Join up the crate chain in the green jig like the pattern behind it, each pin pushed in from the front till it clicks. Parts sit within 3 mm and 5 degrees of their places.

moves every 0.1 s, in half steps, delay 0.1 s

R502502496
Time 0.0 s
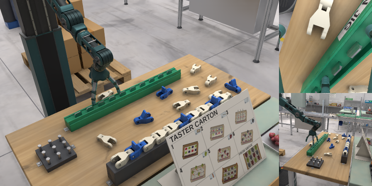C536 R439707543500600500561499421148t500416653i573542653m427542653e410624576

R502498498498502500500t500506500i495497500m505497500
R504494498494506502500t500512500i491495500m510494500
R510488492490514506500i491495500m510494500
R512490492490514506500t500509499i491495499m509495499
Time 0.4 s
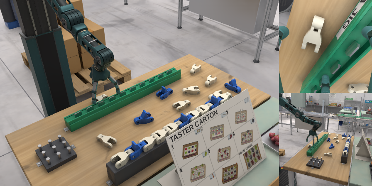C536 R439706543499600497559498420135t500424653i566538653m434538653e410624576

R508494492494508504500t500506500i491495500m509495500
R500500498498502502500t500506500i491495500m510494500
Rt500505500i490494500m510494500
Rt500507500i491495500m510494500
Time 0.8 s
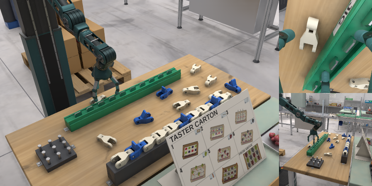C536 R441705541497600493555496417113t500433653i555532653m445532653e411623577

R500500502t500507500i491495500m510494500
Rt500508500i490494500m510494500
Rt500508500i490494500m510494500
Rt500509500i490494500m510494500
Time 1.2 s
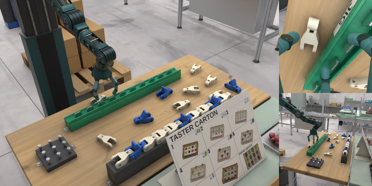C536 R441705542497600493555496417089t500441653i544525653m457525653e411624577

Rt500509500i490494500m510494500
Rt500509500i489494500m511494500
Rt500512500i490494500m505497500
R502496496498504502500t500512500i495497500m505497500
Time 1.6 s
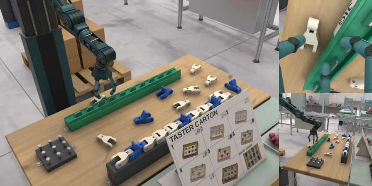C536 R441705542497600493555496417064t500452653i532519653m469518653e411624577

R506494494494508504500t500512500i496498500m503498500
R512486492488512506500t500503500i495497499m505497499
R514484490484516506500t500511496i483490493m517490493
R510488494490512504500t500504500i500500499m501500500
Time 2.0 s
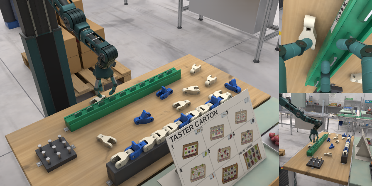C536 R442703540493599488550493413048t500464653i526515652m473515652e412623577

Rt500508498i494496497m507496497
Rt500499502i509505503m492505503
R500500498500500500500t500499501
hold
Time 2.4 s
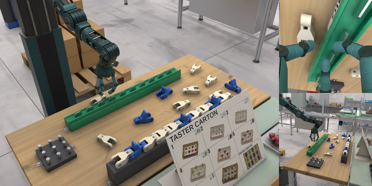C536 R443702540491598485546491412038t500470652i522513651m478513651e413623578

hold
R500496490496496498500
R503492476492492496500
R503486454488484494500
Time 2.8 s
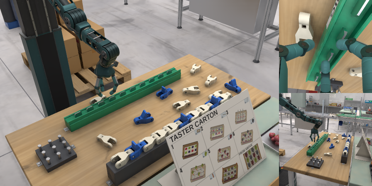C536 R443702538492598483548489413046t500469652i527516652m473515652e413623578

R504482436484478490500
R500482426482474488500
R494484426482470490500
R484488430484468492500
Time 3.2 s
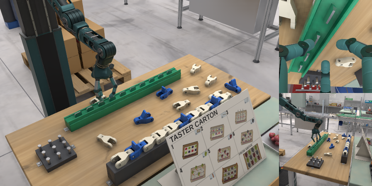C536 R444698525503596472560476423046t500469652i527516652m473515652e411623576

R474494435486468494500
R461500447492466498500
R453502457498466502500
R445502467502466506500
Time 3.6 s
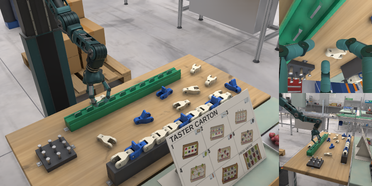C536 R438697512514594467575469442046t500469652i527516652m473515652e406625573

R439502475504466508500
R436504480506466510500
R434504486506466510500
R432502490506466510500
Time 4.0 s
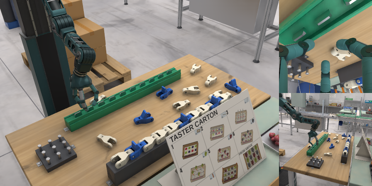C536 R425698507516595474589475461046t500469652i527516652m473515652e399627571

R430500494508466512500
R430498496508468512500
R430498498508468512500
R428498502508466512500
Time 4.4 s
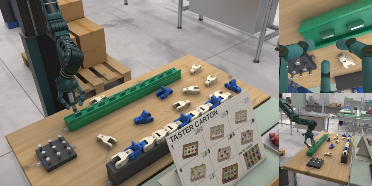C536 R410698506513598483597484483046t500469652i527516652m473515652e392632572

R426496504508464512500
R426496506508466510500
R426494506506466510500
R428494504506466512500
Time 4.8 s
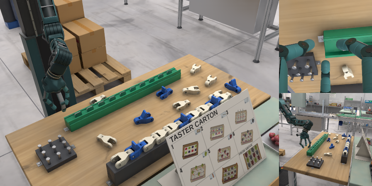C536 R395697507509599491599491507046t500469652i527516652m473515652e385638574

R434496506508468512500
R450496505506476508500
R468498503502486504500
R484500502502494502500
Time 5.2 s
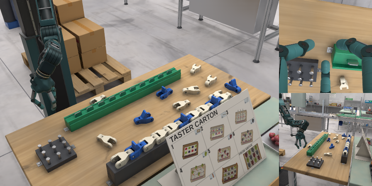C536 R382696508504600497596497527046t500469652i527516652m473515652e379642578

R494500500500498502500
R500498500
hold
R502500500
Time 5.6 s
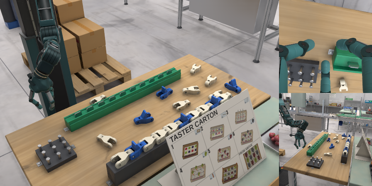C536 R381696508503600497596498528046t500469652i527516652m473515652e378643578

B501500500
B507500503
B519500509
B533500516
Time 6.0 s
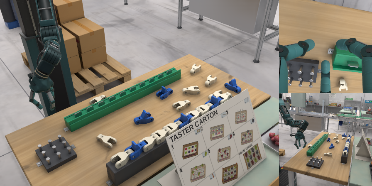C536 R382695507503600497596498529046t500469652i527516652m473515652e379643578

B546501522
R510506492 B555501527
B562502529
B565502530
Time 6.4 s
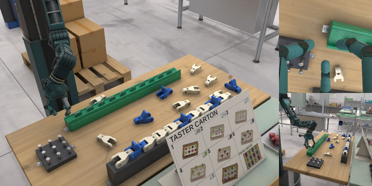C536 R404696494503600497594498535046t500469652i527516652m473515652e394643566

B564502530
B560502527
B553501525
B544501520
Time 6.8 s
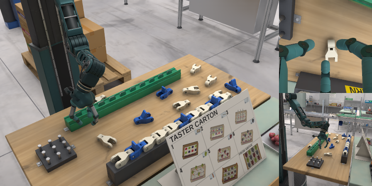C536 R434696479503600497590498543046t500469652i527516652m473515652e418643550

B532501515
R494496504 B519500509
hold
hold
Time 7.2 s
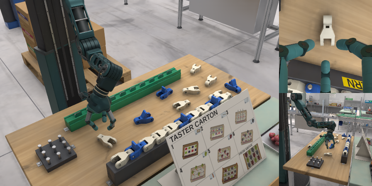C536 R449696473503600498589499546046t500469652i527516652m473515652e431643542

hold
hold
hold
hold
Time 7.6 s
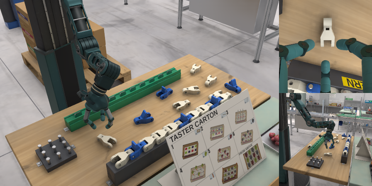C536 R447695474504600497589498546046t500469652i527516652m473515652e431643542

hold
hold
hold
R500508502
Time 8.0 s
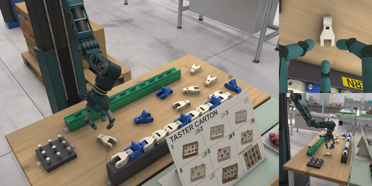C536 R447696474503600497589498546046t500469652i527516652m473515652e431643542

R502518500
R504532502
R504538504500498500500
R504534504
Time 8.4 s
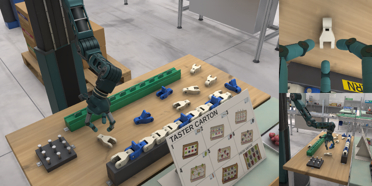C536 R448700474503600498589498546046t500469652i527516652m473515652e431643542

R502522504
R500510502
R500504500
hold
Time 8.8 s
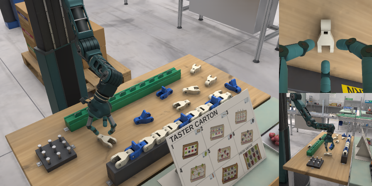C536 R448704474503600497588498547046t500469652i527516652m473515652e431644543

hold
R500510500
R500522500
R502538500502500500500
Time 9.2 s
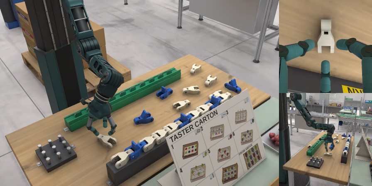C536 R448706474503600497588498547046t500469652i527516652m473515652e431644542

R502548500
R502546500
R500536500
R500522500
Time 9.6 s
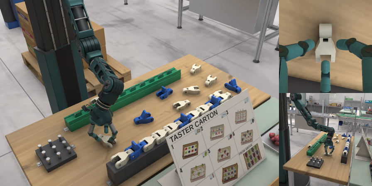C536 R449715474503600498588498547046t500469652i527516652m473515652e432642541

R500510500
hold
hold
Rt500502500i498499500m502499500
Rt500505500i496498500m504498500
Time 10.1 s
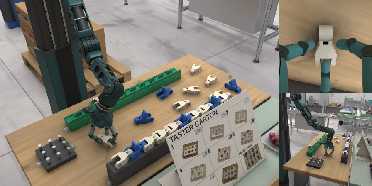C536 R449717474503600498588498547046t500469652i527516652m473515652e433641540

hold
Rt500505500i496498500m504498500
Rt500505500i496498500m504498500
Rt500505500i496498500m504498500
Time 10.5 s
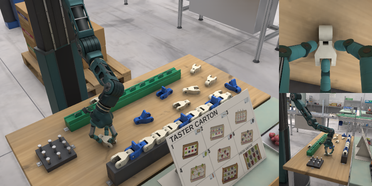C536 R449717474503600498588498547036t500474652i523513652m477513652e433641540

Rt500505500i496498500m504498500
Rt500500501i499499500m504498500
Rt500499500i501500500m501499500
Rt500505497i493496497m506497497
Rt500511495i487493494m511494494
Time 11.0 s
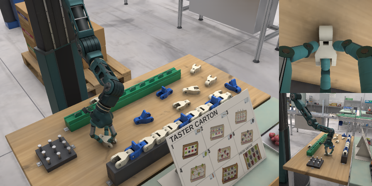C536 R449717474503600498588498547031t500476653i522512653m480511653e433641540

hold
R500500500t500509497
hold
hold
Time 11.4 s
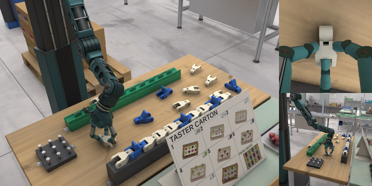C536 R449717474503600498588498547027t500478652i520512652m482511651e433641540

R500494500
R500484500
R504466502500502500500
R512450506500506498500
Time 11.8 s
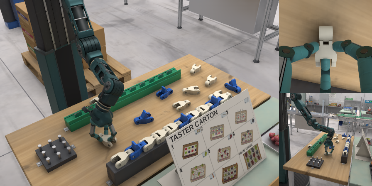C536 R449715474503600498588498547027t500478652i520512652m482511651e433641540

R536446515502514498500
R561450525504522498500t500510496i488493494m511494495
R585460534504530496500t500511495i486492493m512493494
R597470542506536496500t500512495i484491493m514492494
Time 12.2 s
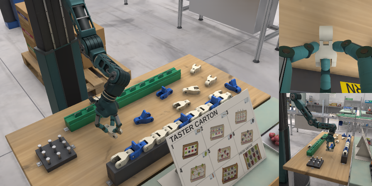C536 R458704478505600499593496536027t500478652i520512652m482511651e436641541

R597476544506538496500t500511496i486492494m512493495
R595476544504536496500t500512495i484491493m514492493
R593478548504536494500t500513495i484491492
R593482554504538494500t500511495i486492493m512493494
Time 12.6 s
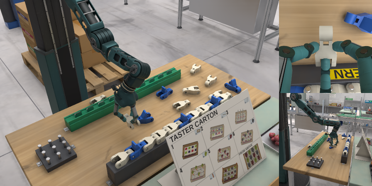C536 R478699487508600500599492510027t500479652i520511652m482510652e448632539

R591488558502538494500t500512495i484492492m514492493
R588494564502538492500i484491492
R584504570500538492500
R578510576498538492500t500511495i485492493m513493494
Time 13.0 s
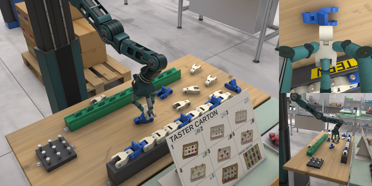C536 R497697500512599499598488482027t500479652i520511652m482510652e459624541

R572512580498538494500t500510496i487493494m511494495
R566512586498540496500t500511495i485492493m513493494
R560508589500540496500t500510496i487493494m511494495
R554506591500538498500t500511495i485492493m513493494
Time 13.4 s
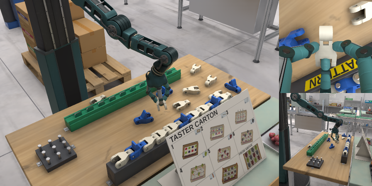C536 R512700517514599493588484456027t500479652i520511652m482510652e466622548

R548502593502538502500t500513495i483491492m515492493
R546496595502538504500i483491492
R542492597504538504500i483491492
R538488599504538506500t500513494i483491491
